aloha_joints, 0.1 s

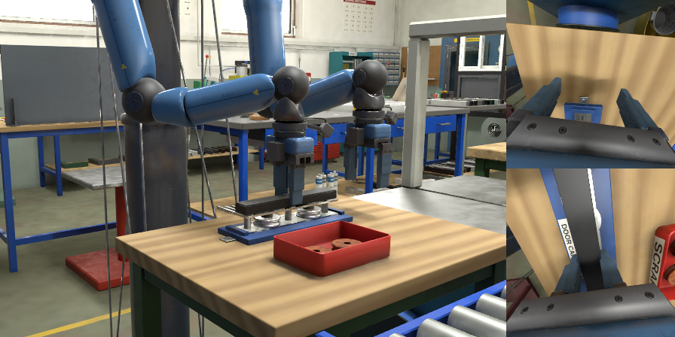R joints -35 8 95 0 -103 125, 412 19 945, 0 0 -100, 100 1 0, 33. L joints 4 -1 109 0 -107 -100, 423 240 960, 0 0 -100, 99 -10 1, 94. Torso joints 822. Base. Camera 1235 -698 1191, -78 60 -17, 61 80 0
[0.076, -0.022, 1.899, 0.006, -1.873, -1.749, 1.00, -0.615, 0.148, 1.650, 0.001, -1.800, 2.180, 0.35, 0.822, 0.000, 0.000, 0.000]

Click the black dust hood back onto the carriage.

[0.077, -0.020, 1.896, 0.006, -1.873, -1.750, 1.00, -0.617, 0.147, 1.632, 0.002, -1.782, 2.181, 0.24, 0.822, 0.000, 0.000, 0.000]
